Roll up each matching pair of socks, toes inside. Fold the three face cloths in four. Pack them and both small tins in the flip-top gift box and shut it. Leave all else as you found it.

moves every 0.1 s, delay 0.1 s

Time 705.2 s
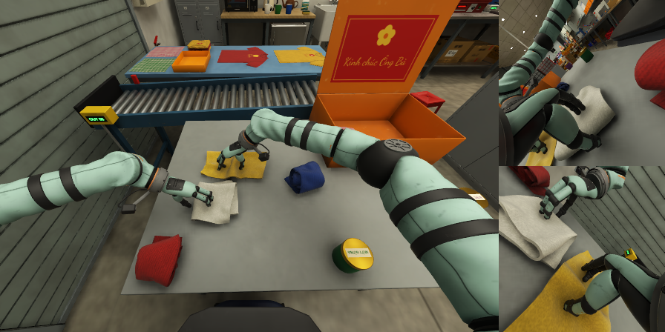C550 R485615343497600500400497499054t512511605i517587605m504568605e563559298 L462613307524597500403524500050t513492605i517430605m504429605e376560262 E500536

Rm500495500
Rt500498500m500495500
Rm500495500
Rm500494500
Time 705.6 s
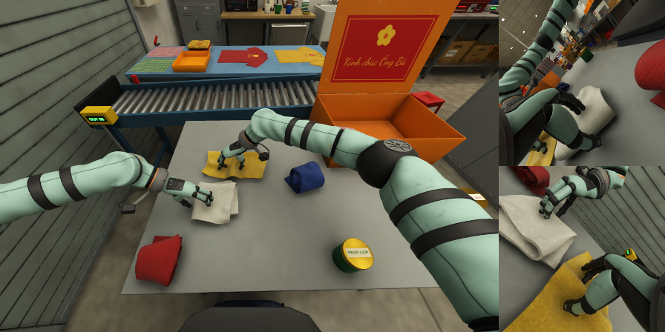C550 R484615343497600500400497499053t512510605i517587605m504563606e563559298 L462613307524597500403524500050t513492605i517430605m504429605e376560262 E500536

Rm500494500
Rm500494500
Rm500494500
Rm500494500
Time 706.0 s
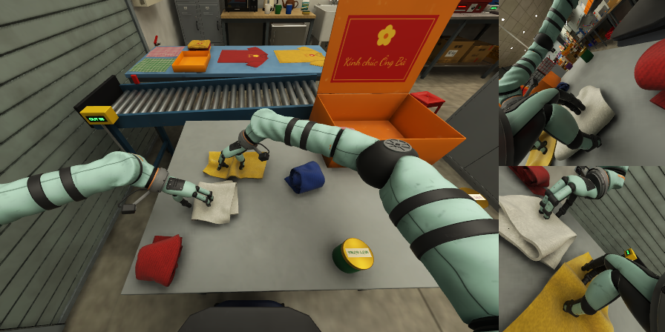C550 R484615343497600500400497499050t512510605i517587605m504558606e563559298 L462613307524597500403524500050t513492605i517430605m504429605e377560262 E500536

Rm500494499
Rm500493499
Rm500494499
Rm500495500
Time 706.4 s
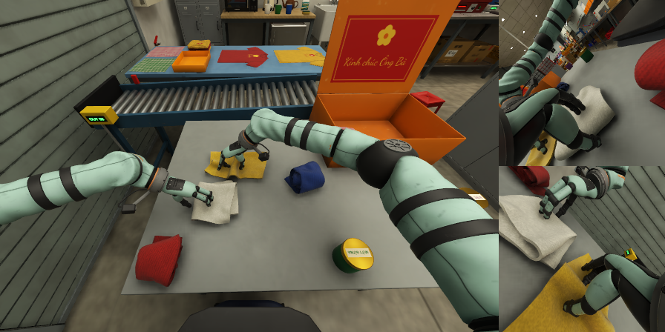C550 R484615343497600500400497499048t512510605i517587605m504553605e563559298 L462613307524597500403524500050t513492605i517430605m504429605e377560262 E500536

Rm500495500
Rm500495500
Rm500494500
Rm500494500
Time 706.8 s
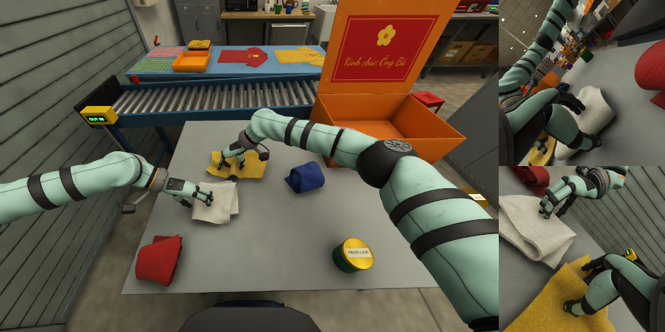C550 R484615343497600500400497499045t512510605i517587605m504547606e563559298 L462613307524597500403524500050t513492605i517430605m504429605e377560262 E500536

Rm500494500
Rm500494499
Rt501509499i500494502m500497498
Rt502526495i500483503m500493495
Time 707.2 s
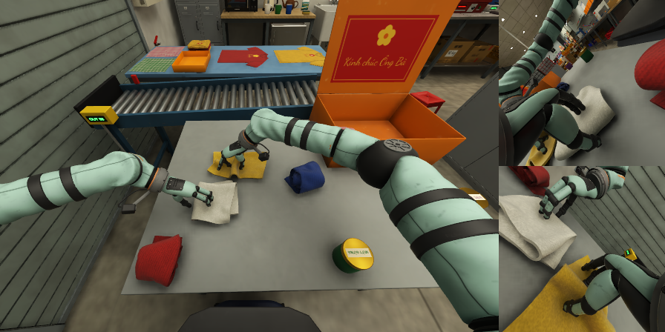C550 R484615343497600500400497499042t512510605i517587605m504540606e563559298 L462613307524597500403524500050t513492605i517430605m504429605e377560262 E500536

Rt504539487i500472502m501489492
Rt504538484i500472499m501487493
Rt503531485i500478496m502486493
Rt503532484i500481493
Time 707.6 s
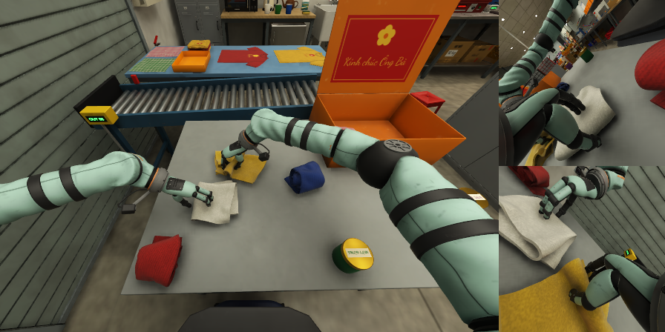C550 R484615343496600500400496499011t515528602i517562607m503540604e563559298 L462613307524597500403524500050t513492605i517430605m504429605e377560262 E500536

Rt503534483i500483493m502484492
Rm502484491
Rt503534481
hold
Rt503534480i499486494
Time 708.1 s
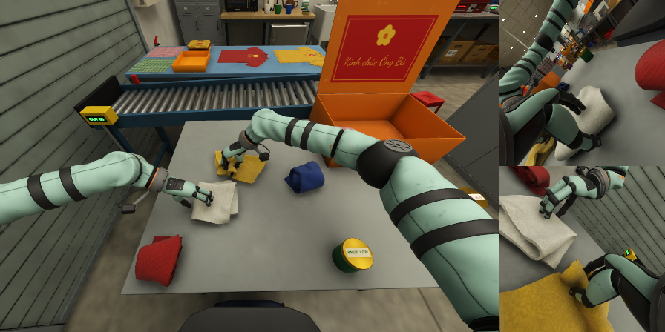C550 R485615343496600500400496499006t516531603i518557605m503541606e563559298 L462613307524597500403524500050t513492605i517430605m504429605e376560262 E500536

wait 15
R500501499
hold
R501502498
R501502498
hold
hold
hold
Lt500498500i500504500m500503500
Lt500496500i500505500m500505500
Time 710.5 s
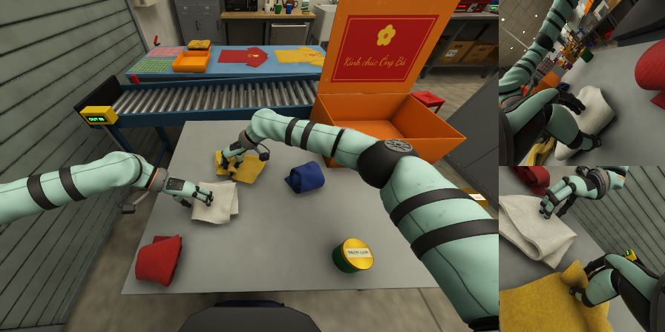C550 R485615343496600500400496499005t516531603i517557604m503541606e563559298 L462613307524597500403524500050t513492605i517430605m504429605e376560262 E500536

Lt500496500i500505500m500505500
Lt500496500i500505500m500505500
Lt500496500i500505500m500505500
Lt500496500i500505500m500505500
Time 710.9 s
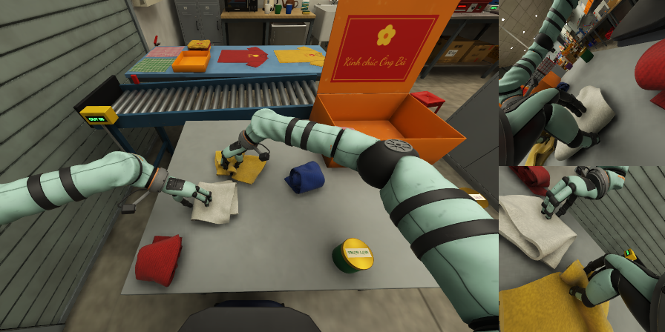C550 R485615343496600500400496499005t516531603i517557604m503541606e563559298 L462613307524597500403524500039t513488605i517436605m504435605e376560262 E500536

Lt500496500i500504500m500505500
L501500500t500495500i500505500m500505500
Lt500495500m500505500
L501501499t500495500i500505500m500505500
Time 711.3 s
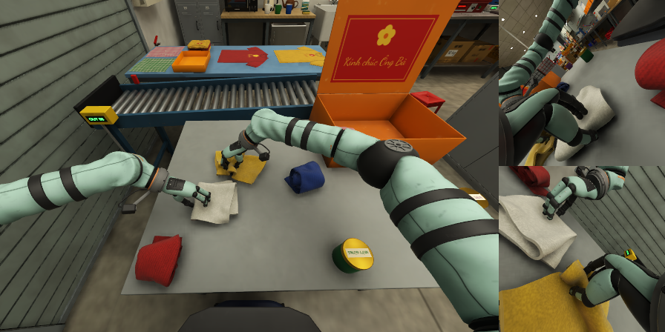C550 R485615343496600500400496499005t516531603i517557604m503541606e563559298 L462613307524597500403524500029t513483605i517442605m504441605e376560262 E500536

Lt500495500i500505500m500505500
L501500499t500494500i501505500m500505500
Lt500494500i501505500m500505500
Lt500494500i500506500m500506500
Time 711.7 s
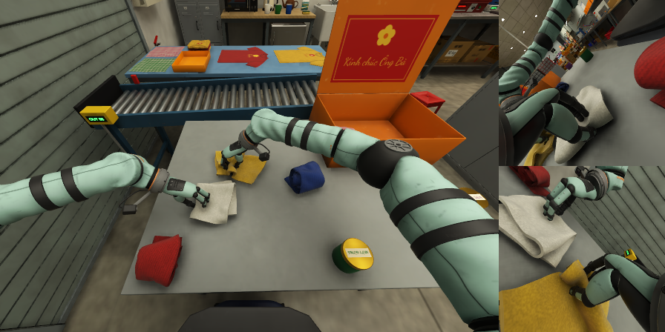C550 R485615343496600500400496499005t516531603i517557604m503541606e563559298 L462614307524597500403524500020t513478605i517446606m504445606e377561262 E500536

L501500500t499494500i500506500m500506500
Lt499493499i500507499m500506499
Lt500493499i500508499m500507499
L500500499i500508499m500507499
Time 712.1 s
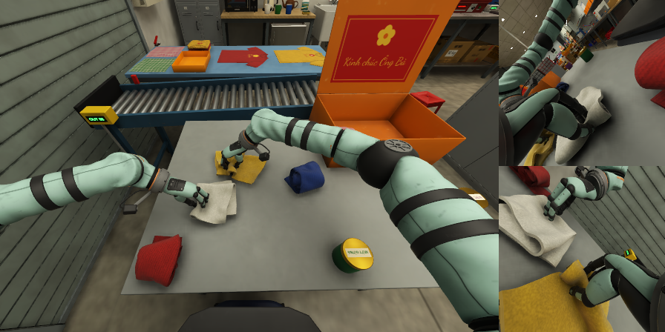C550 R484615343496600500400496499005t516531603i517557604m503541606e563559298 L462614307524597500403524500010t513473605i518450606m504451606e377561262 E500536

Lt500497499i499503499m500507499
L500500500t501487496i499510496m500505497
Lt503472488i498520491m500510494
Lt506460478i497528485m501514491
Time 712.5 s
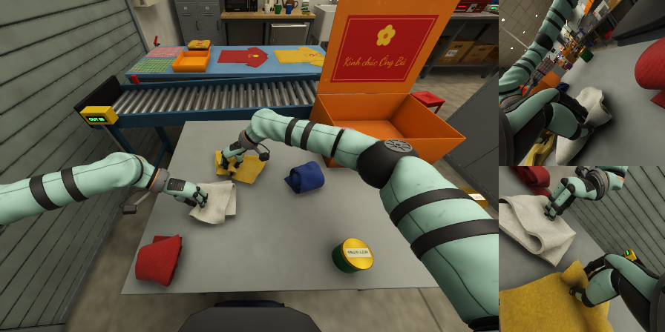C550 R484615343496600500400496499005t516531603i517557604m503541606e563559298 L462614307524597500403524500007t512472605i518453606m504453606e377561262 E500536

L500499499t507459475i497529483m501515491
L500500499t508461476
Lm504514492
hold
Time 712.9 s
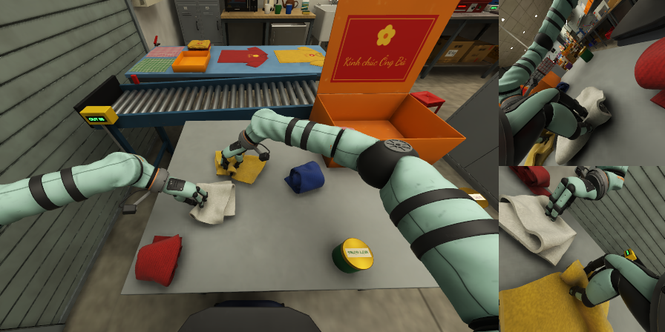C550 R484615343496600500400496499005t516531603i517557604m503541606e563559298 L462614307524597500403524500003t511469604i518454606m502454605e376561262 E500536

Lt507461476
Li497529483
Lm502515492
hold
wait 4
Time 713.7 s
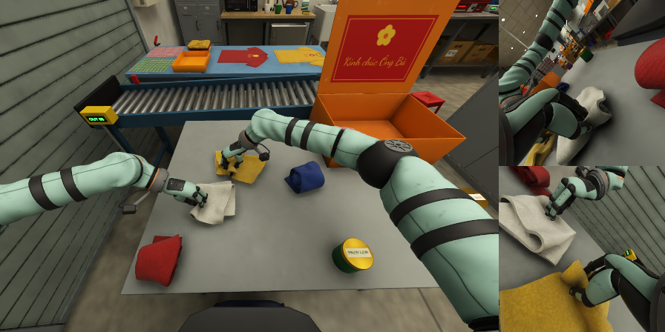C550 R484615343496600500400496499005t516531603i517557604m503541606e563559298 L462614307524597500403524500003t512469604i518454606m504454606e376561262 E500536

L500501499
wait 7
R501498499 L501497499
R501494499 L502493499500500499500
R501490499 L502489499
R501486499 L502486499500500499500
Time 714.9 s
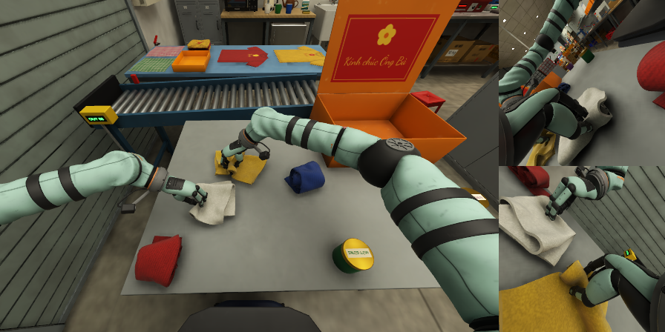C550 R485614343497600500400497499005t516531603i517557604m503541606e563558298 L462612307525597500403525499003t512469604i518454606m504454606e376560261 E500536

R501484498 L503484499500500499500
R501483498500500501500 L503484499500500499500
R501483499 L503484499500500499500
R501484500 L503484499500500498500
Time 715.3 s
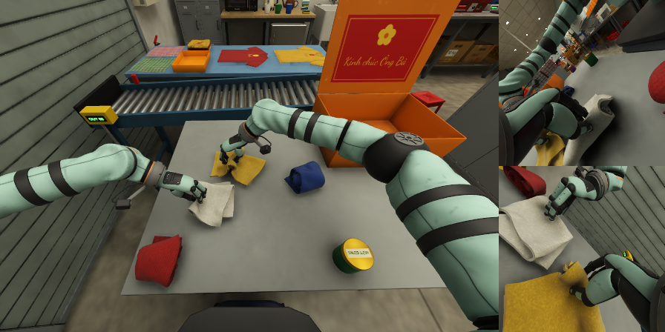C550 R485607343496600500400496499005t517532603i517557604m503542607e564555299 L463606307526596500404526499003t512469604i518454606m504454606e376558261 E500536

R501486499 L503486499
R501487499 L503487499500500499500
R502488499 L502489499
R502491499 L502491499500499499500
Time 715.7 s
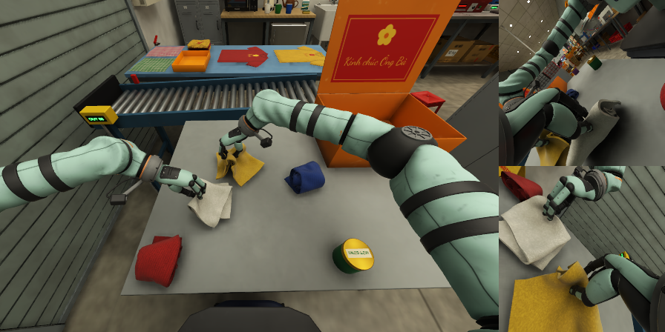C550 R485602343496600500400496499005t517532603i517557604m503542607e565552299 L464600307528596500404528499003t512469604i518454606m504454606e376555261 E500536

R501495499
hold
R500498498500500501500
hold
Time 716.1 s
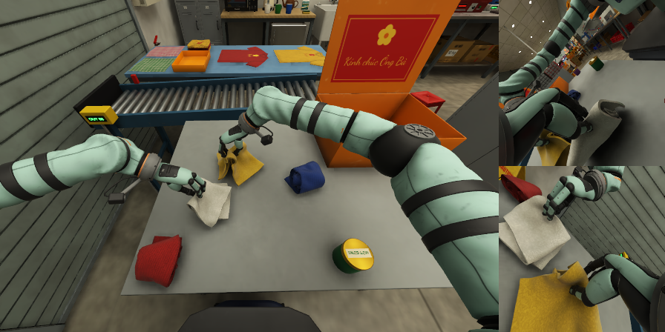C550 R485600344496600500400496499005t517532603i517557604m503542607e565551299 L464599307529596500404529498003t512469604i518454606m504454606e375555261 E500536

R501499499
hold
R501497498 L501497499
R502492498500501500500 L502493499
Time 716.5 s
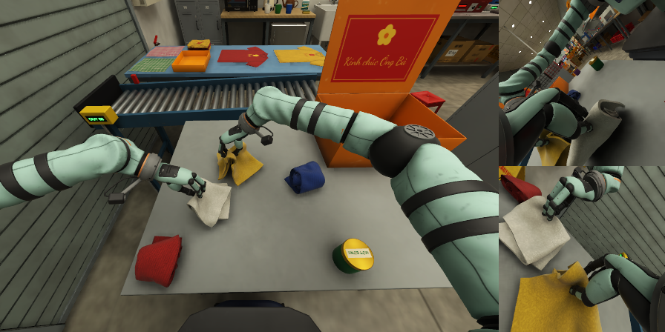C550 R485600344495600500400495498005t517532603i517557604m503542607e565552299 L464599307529596500404529498003t512469604i518454606m504454606e375555261 E500536

R502488498 L503490499
R502486498500501501500 L504488499
R502485499500501502500 L505486499500500499500
R502484499e501491500 L505486499500499499500
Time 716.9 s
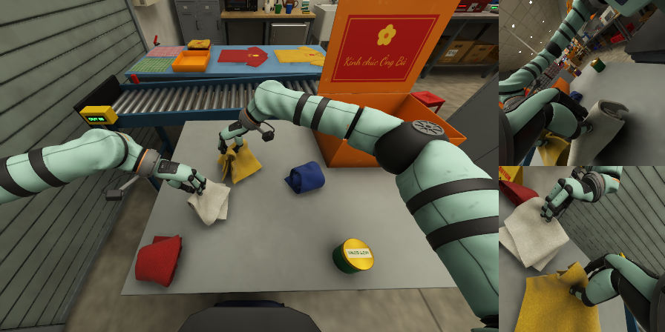C550 R485596343494600500400494500005t517532603i517557604m503542607e566550299 L465595307529596500404529498003t512469604i518454606m504454606e376553261 E500536

R502484498500502501500 L505486500
R502485498 L505486500i497530483
R502487498500501501500 L504488499500500499500
R501489498 L503491499
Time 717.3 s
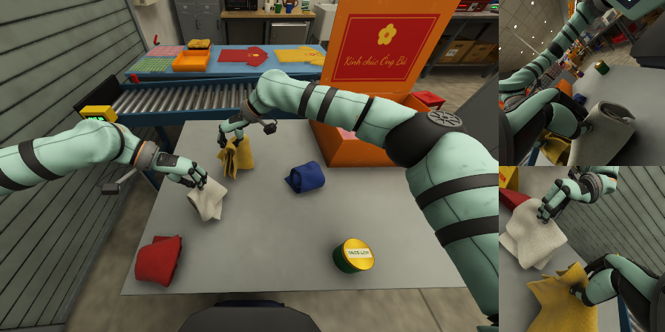C550 R485590343493600500400493501005t517532603i517557604m503542607e568545298 L467589307530595500405530498003t512469604i518454606m504454606e376551262 E500536

R501492499 L503494499m500516491
L502496499t507460476
hold
hold
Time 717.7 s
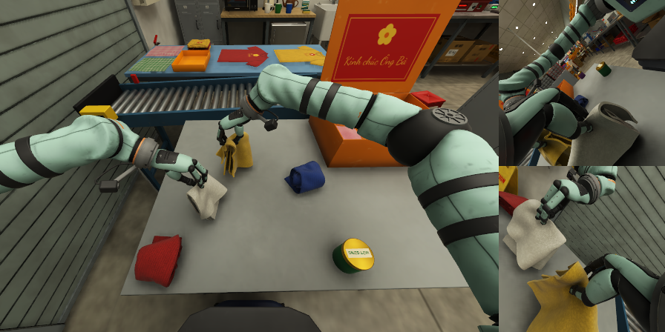C550 R485587343492600500400492502005t517532603i517557604m503542607e569544298 L468587307531595500405531498003t512470604i518454606m505454606e376550263 E500536

R501498498 Lm500516491
hold
hold
Lt507460475
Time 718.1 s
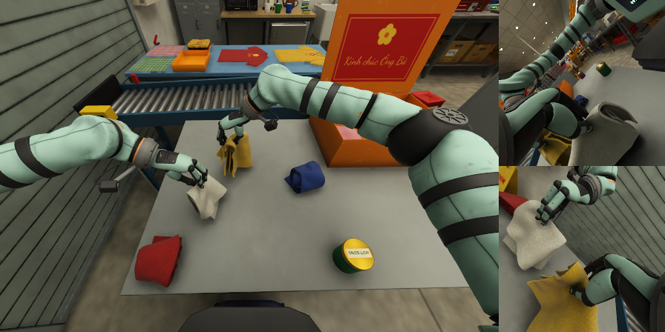C550 R485587343492600500400492502005t517532603i517557604m503542607e569544298 L468587307531595500405531498003t511469605i518454606m503454606e376550262 E500536

Li497531483
hold
hold
Li497530482m502516491
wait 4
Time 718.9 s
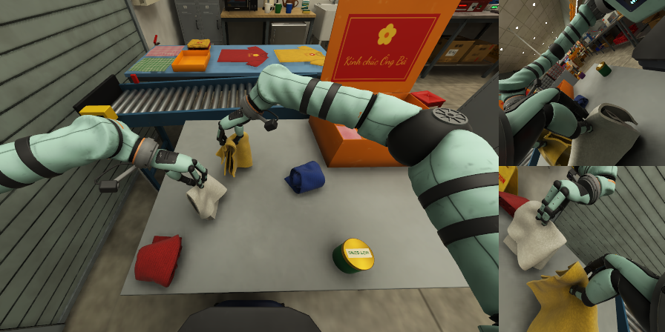C550 R485587343492600500400492502005t517532603i517557604m503542607e569544298 L468587307531595500405531497002t511470605i518455606m503455606e376550262 E500536

R502495498500501501500 L501496499501499500500
R502491498500502501500 L502492499e501494501
R502488498500502500500 L503489499500499500500t508459475
R502487497500502500500 L503488499500498500500
R502487497500502501500 L502489499
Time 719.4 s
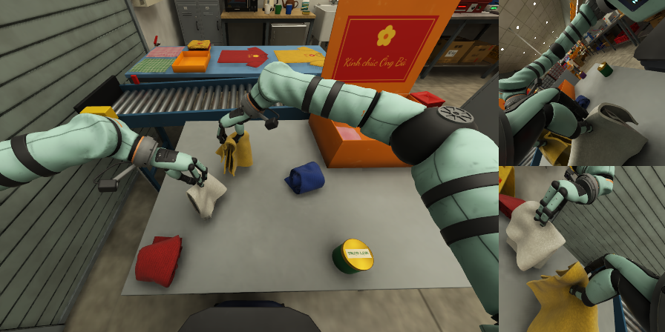C550 R486585343491600500400491504005t517532603i517557604m503542607e570543298 L468585308531595501405531497002t511470605i518455606m503455606e376549263 E500536

R503487498500502501500 L502489499500499500500
R503488498500502501500 L503490499
R502490497 L503492499500499500500
R501494498500501500500 L502495499
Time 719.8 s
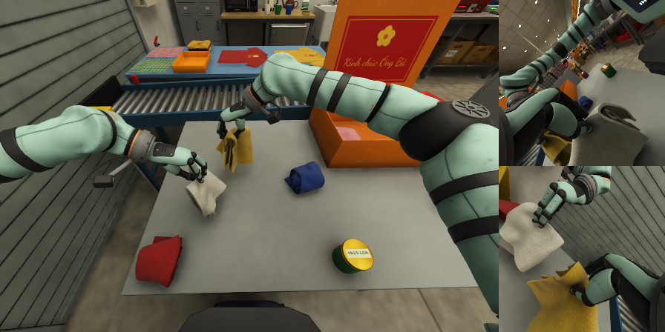C550 R486581343490600500401490506005t517532603i517557604m503542607e571540298 L469582308531595502405531495002t511470605i518455606m503455606e376547263 E500536

hold
R501499499 L500498499
hold
hold
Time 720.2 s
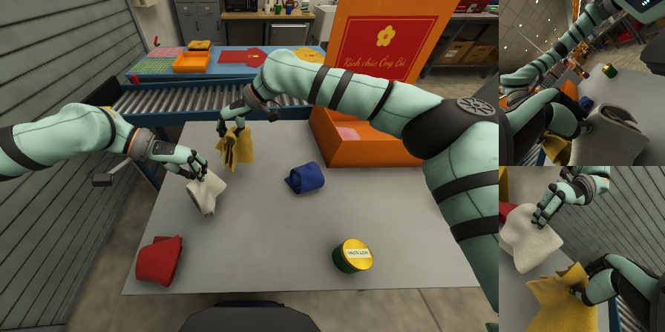C550 R486579342490600501401490507005t517532603i517557604m503542607e572539298 L469580308531595502405531494002t511470605i518455606m503455606e376546263 E500536

hold
hold
R502498498
hold
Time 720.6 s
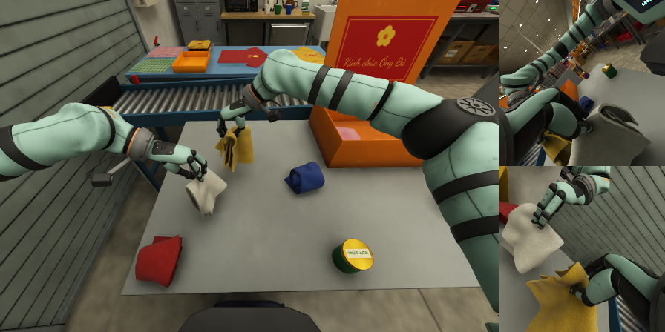C550 R486579342490600501401490507005t517532603i517557604m503542607e572539298 L469580308531595502405531494002t511470605i518455606m503455606e376546263 E500536

hold
hold
hold
hold
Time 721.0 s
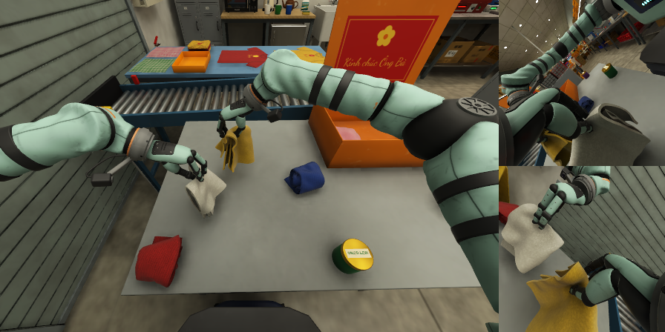C550 R487579342490600501401490507005t517532603i517557604m503542607e572539298 L469580308531595502405531494003t511470605i518455606m503455606e376546263 E500536

hold
hold
hold
hold
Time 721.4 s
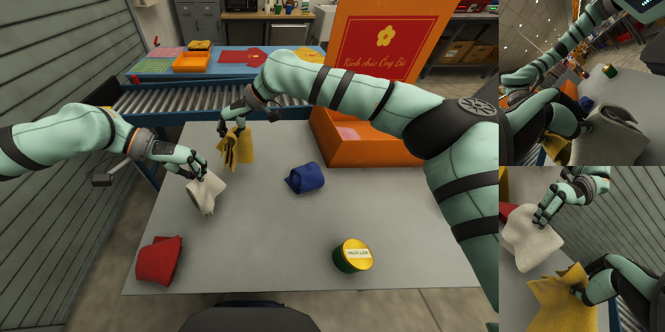C550 R487579342490600501401490507005t517532603i517557604m503542607e572539298 L469580308531595502405531494003t511470605i518455606m503455606e376546263 E500536

hold
hold
hold
hold
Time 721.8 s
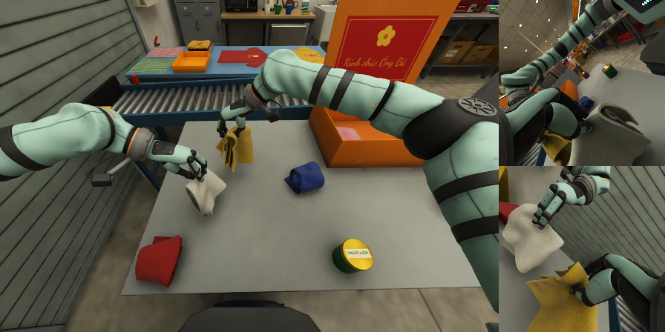C550 R487579342490600501401490507005t517532603i517557604m503542607e572539298 L469580308531595502405531494003t511470605i518455606m503455606e376546263 E500536

hold
R503496498500502500500 L501496500500497501500
R506494497500504501500 L501493501500495500500
R508492497500505501500 L502491502501493500500
